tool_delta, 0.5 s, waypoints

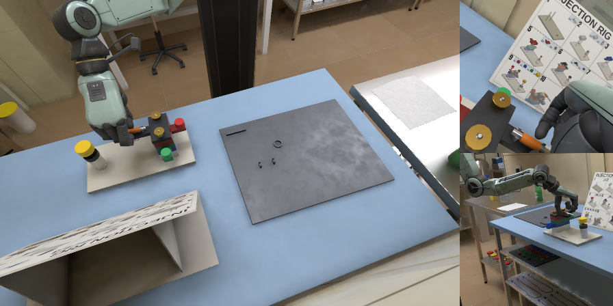R -277 490 367, 0 100 0, 21 0 -98, 8, tips 22 35 130, 24 73 131, 8 53 81, -13 49 72. Base. Camera 600, -4 85 53, 100 4 0

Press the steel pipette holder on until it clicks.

R505500496500500500498t501502499i500501500m499500509r500499507 B500500500
